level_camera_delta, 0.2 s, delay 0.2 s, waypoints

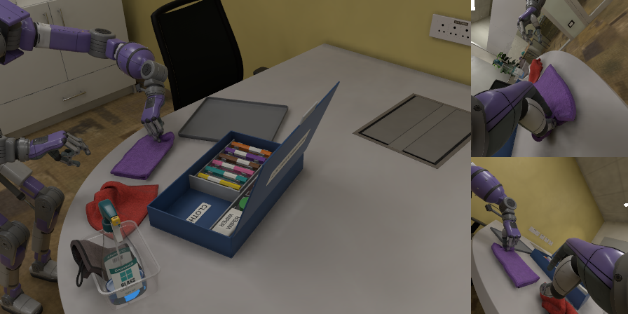R -471 745 1129, 62 76 18, 73 -64 22, 17, tips 15 24 124, 15 69 125, 6 44 74, -10 40 66. L -287 830 1354, 30 93 -19, 32 9 94, 0, tips 16 -39 123, 16 -55 124, 7 -45 63, -10 -43 56. Base. Camera 847, -2 56 83, 100 4 0

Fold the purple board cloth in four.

R500501500499500500501t500499500i500500500m500499498r500500500 L499493499501499500500t502477490i504523489m500501501r500500500 B501500500
